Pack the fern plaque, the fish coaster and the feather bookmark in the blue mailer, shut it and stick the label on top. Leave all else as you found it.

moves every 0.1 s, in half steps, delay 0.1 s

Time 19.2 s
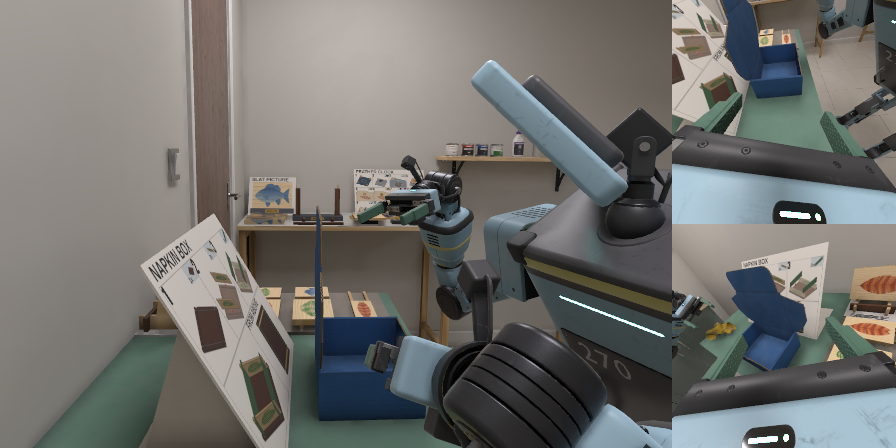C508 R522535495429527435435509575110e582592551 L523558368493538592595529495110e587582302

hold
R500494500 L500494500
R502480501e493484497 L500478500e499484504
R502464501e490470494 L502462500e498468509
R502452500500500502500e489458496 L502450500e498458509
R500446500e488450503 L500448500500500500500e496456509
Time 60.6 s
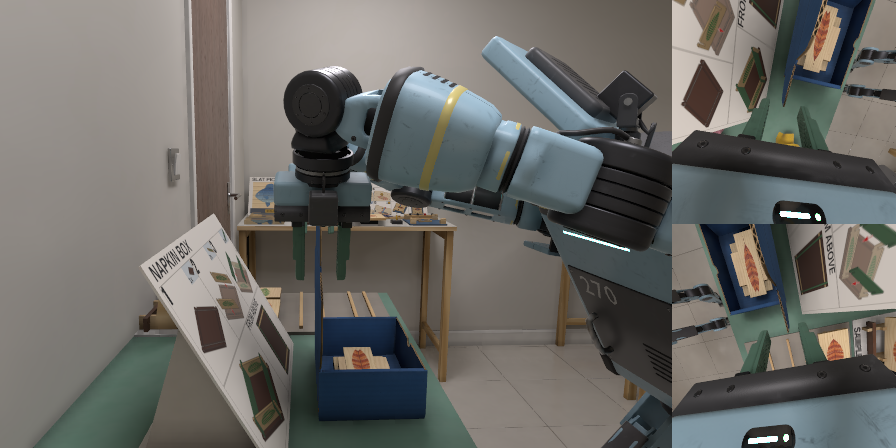C508 R490542479501597474400500494040e547519536 L494540400498597526600500506040e567509369

R491550488 L499548523500502500500
R495546487 L498548517
R500538490 L501540512
R501528494 L502530508
R501518496 L499518506
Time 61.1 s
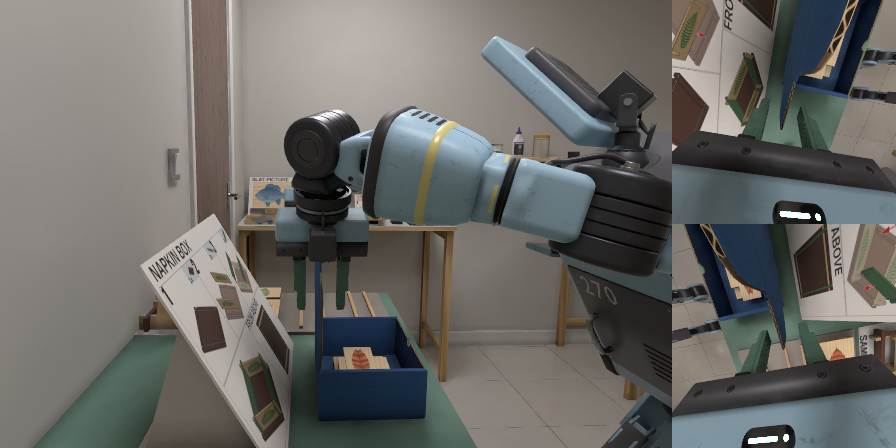C508 R489554476502597474400500494040e546525536 L494552405499597526600500505040e566515367

R501512498 L499512504
hold
hold
R500500498500500500460 L500500500500500500460
hold
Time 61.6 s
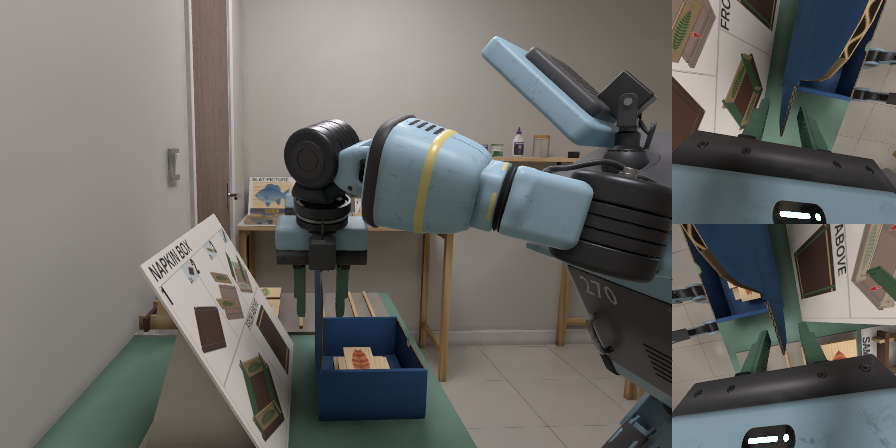C508 R489556476502597474400500494040e546526537 L494554406499597526600500505040e566517366

L500500500
hold
hold
hold
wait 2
R502500501500508500500 L504498499500492500500
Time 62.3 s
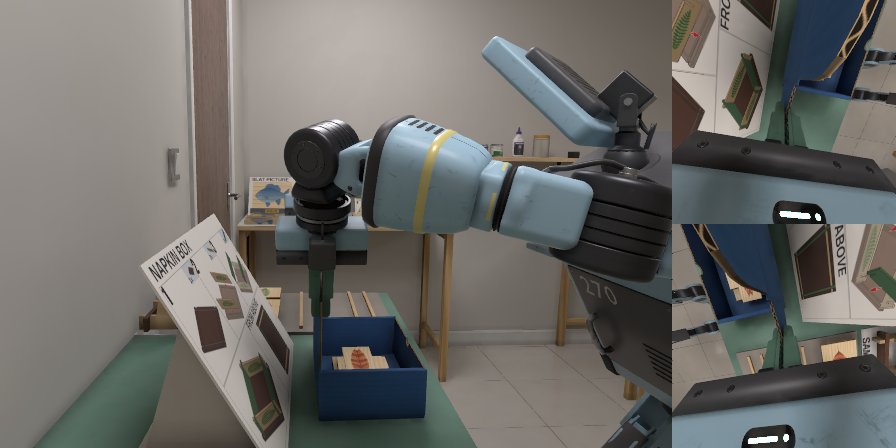C508 R489556476502597474400500493002e545526536 L494554406499597526600500505002e566517366

R504500501500518500500 L506500501500484500500
R509500502500526500500 L508500500500476500500
R513500501500532500500 L513500501500468500500
R514500499500536500500 L513500501500464500500e517486469
R514500499500538500500 L513500503500462500500e518488471
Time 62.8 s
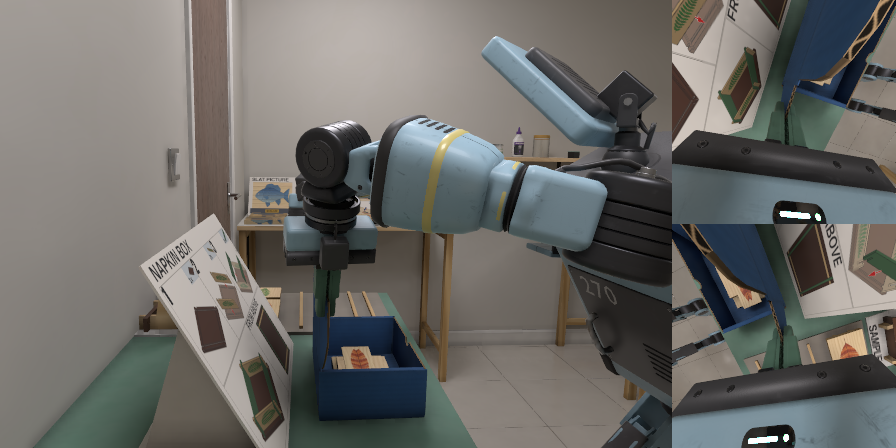C508 R491556476497597474401500511002e546527540 L496554406494597525597500522002e568516361

R514500497500540498500 L514500505500460500500
R511500495500540498500 L514500505500460500500
R513500495502540500500 L514500505500460500500
R513500495502540500500 L512500507500460500500
R513500493501540498500 L511498510500462500500
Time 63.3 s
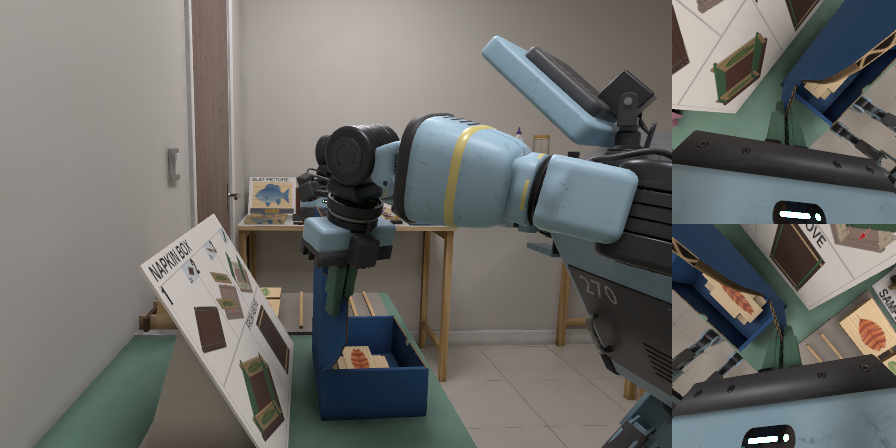C508 R495556474487596477411499546002e548527544 L500554407485597522583500556002e572514355

R510500491501540498500 L511498510500462500500
R510500491501540498500 L511500510500460500500
R512500489500538500500 L509500510500460500500
R510500489500538500500 L507500513500460500500
R509500488501540498500 L507498513500462500500
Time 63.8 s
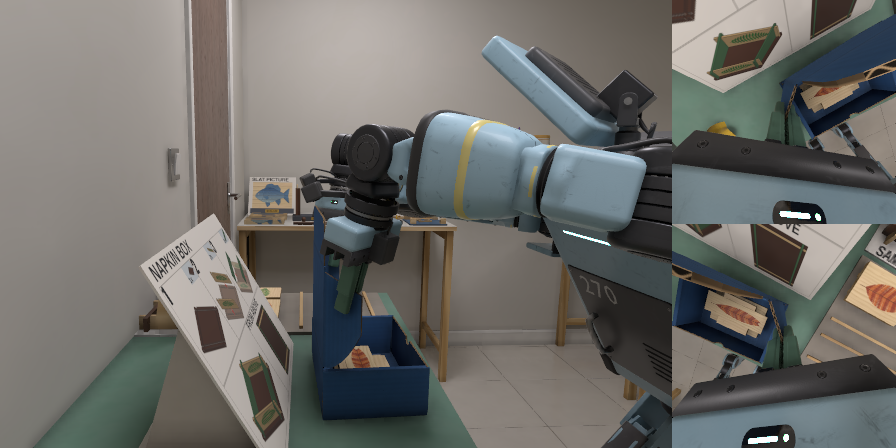C508 R498556472480596483434500575002e548527544 L503554410479597515557500582002e573511354

R507500488500540498500 L508498515500462500500
R507500486500538500500 L506500515498460500500e499482515
R507500486500538500500 L504500516498462500500e498480519
R507500486500538500500e495486479 L504500516500462502500e496482519
R509502484499536504500 L506502517499462506500
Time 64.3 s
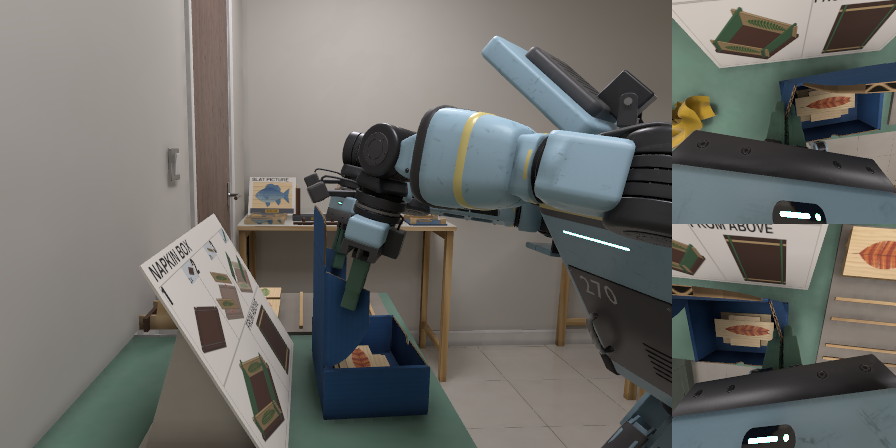C508 R500556469475596491466500594002e547525540 L504554413475597506523500597002e573507357

R511504485498536509500 L510502516500464510500
R516506488497532515500 L514506517500470516500
R520510489497526521500 L518510514502474524500
R523516493496520528500 L523514511501480531500
R525518494495512532500 L525518509499488533500
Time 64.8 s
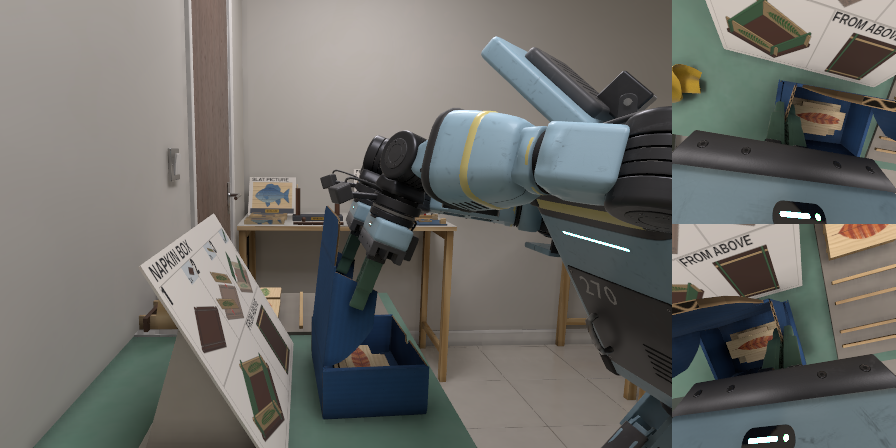C508 R503557466462592499498501600002e546524539 L507555417463593497490499600002e574503357

R526522496498504535500 L526522506500496535500
R526526498498500537500 L528526504500500537500
R525528500500500537500 L528528504498502537500
R523532501500500537500 L524530505498502537500
R519532502500500537500 L521532503500502535500e495518495
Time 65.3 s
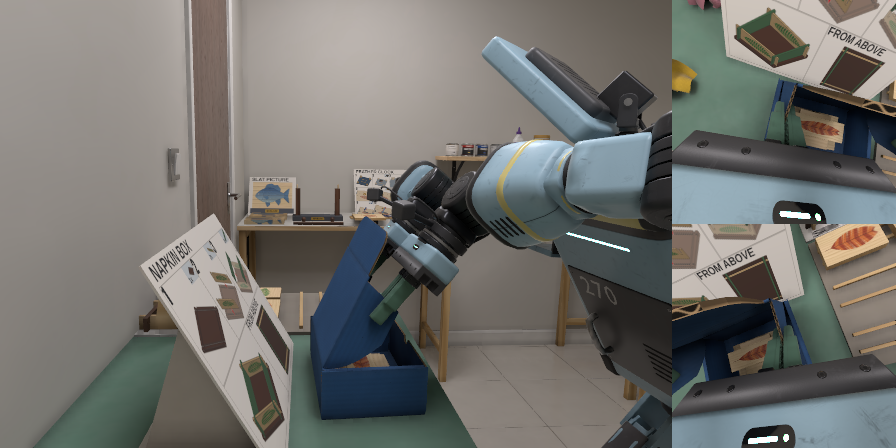C508 R510563466433574498503506600002e547528544 L514561418433574493485496599002e578504351

R516532500502500534500 L519532504499504533500
R513530503507494529500e499502494 L517532502494508528500
R510528506512490526526e499486496 L514528499491514525500
R505520505516488517500e500482498 L512522497489516515500
R510508506515488505500 L507514494489514505500
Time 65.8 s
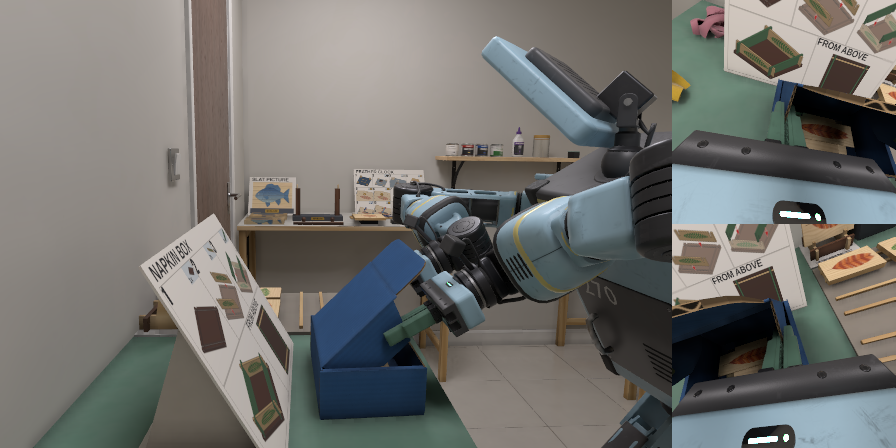C508 R515570467412548495497505600008e547531544 L518568418412548494491497600002e575510351

R539486507510492489500 L503508495492508500500
R563470514505496476500e508462515
R542474538498490472500e530464565
R505488565491484471500e558484626
R482498580487480472500e582502641 L500506500
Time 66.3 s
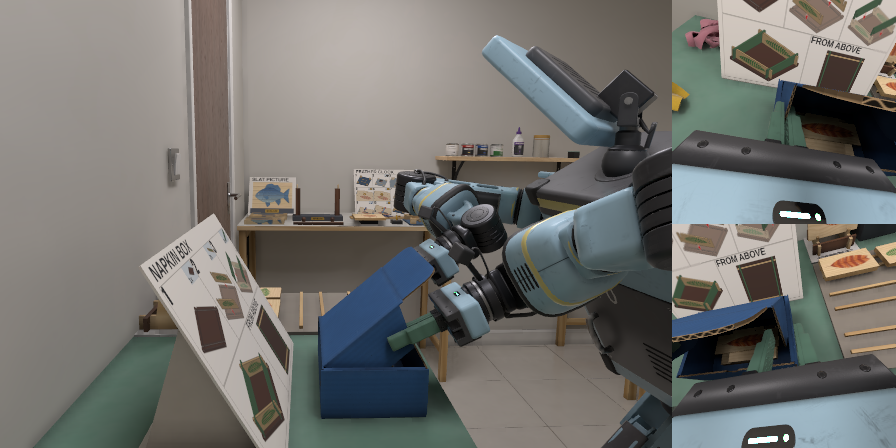C508 R524566471418557490488500599028e550524551 L519569417410544497498502600002e576511350

R465500588490482474500e593504634
R445498581490486476500
R501500498500502502500 L501500498500500500500
R516498490507512511500 L500500492
R510498500503506503508
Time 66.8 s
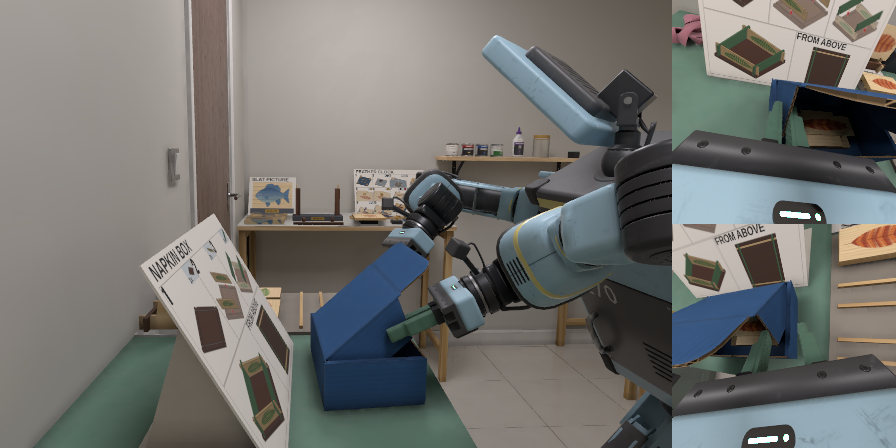C508 R521567478434568468468513594029e563525572 L519569424411545500500500600005e573511354

hold
R496500511
R497498507
R514484507e503484503
R534468513e512474509
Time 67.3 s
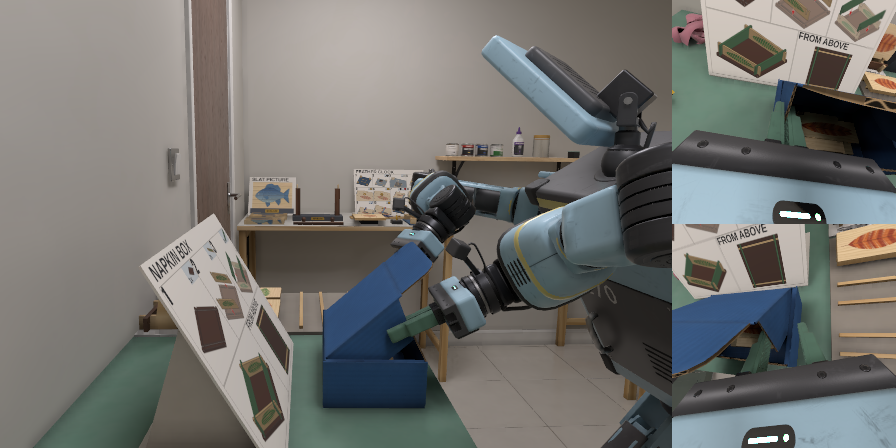C508 R522566477433568470469512594038e562525571 L520568423411545501501500600002e574511353

R532468530497498495500
R518482543493494489500
R505492540496496491500
R499494529
R500498502
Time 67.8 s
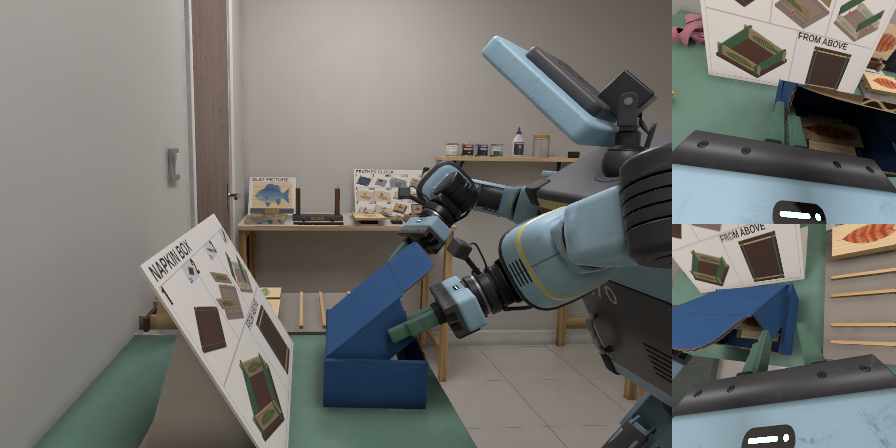C508 R528561484438570466467516593037e570523579 L520568423411546501501500600002e574511353

hold
hold
hold
R489506533495492489500
R473510562489484478500
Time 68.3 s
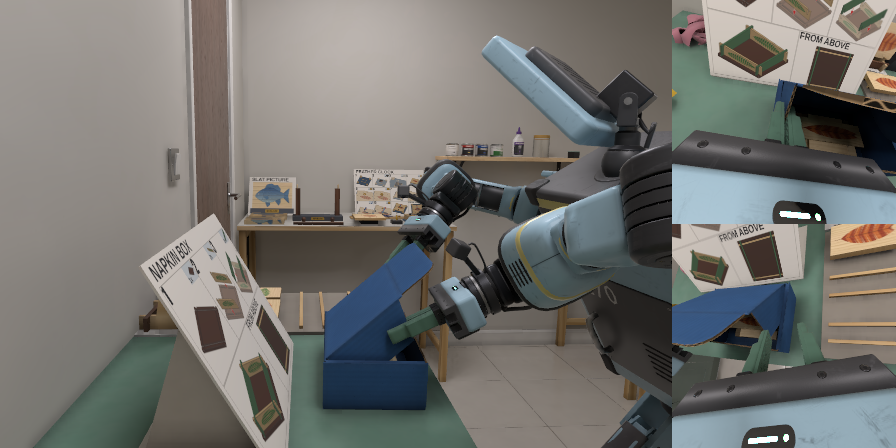C508 R528561484438571466467516593037e571523580 L520568422411546500501501600002e574511353

R447508554486484475500
R423506524486484477500
R409506505487482478500e471500482
R408506501489484478540e458496469
R412504494489484478540
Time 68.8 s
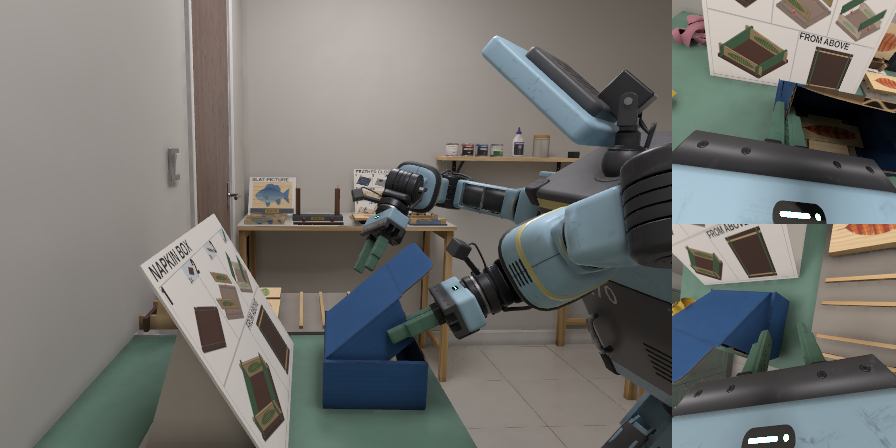C508 R512563494460577450460534585037e577527586 L520568422411546500501501600002e574511353

R424506483487484478540
R446508453487486480540 L500500500
R471510427489488480533
R488510406489488478500
R495512399487488478500
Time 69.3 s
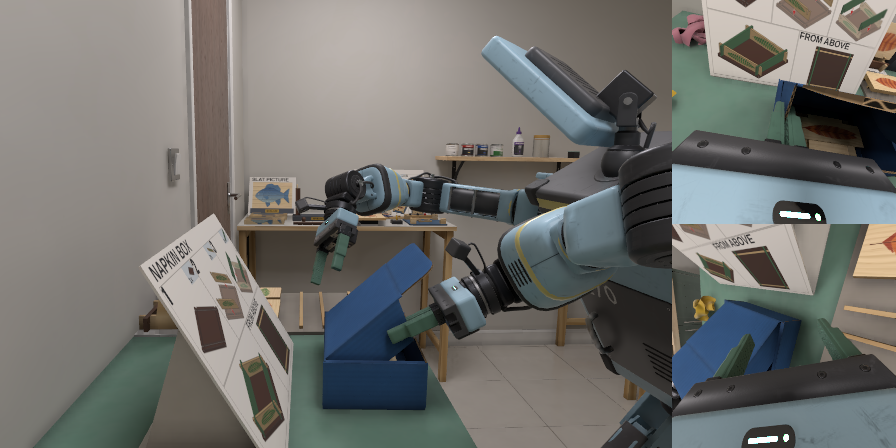C508 R494565485483576438458552574096e561529570 L520568422411546500501501600002e574511353

R499516398490490484500
R500520403493492487500
R502522421e472508443
R503522444498500499500e486502464 Le502494500
R502514467
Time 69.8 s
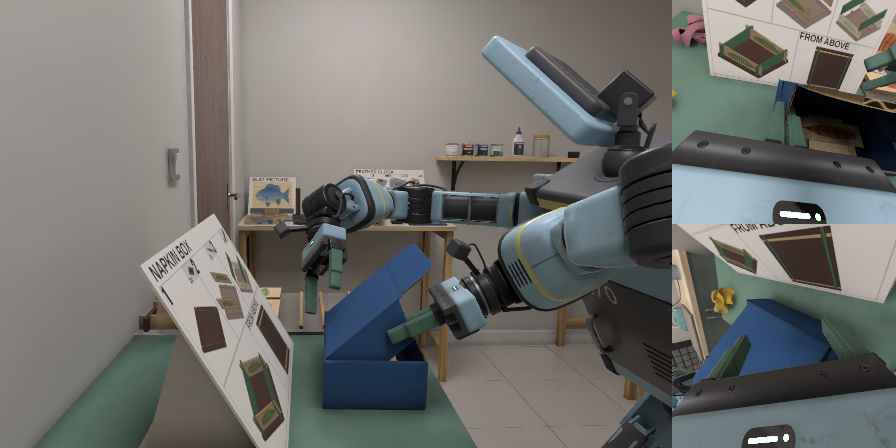C508 R494570459500572431460563567100e550533551 L520569422411545500501501600002e574511353

R502508481
hold
hold
hold
R512512499
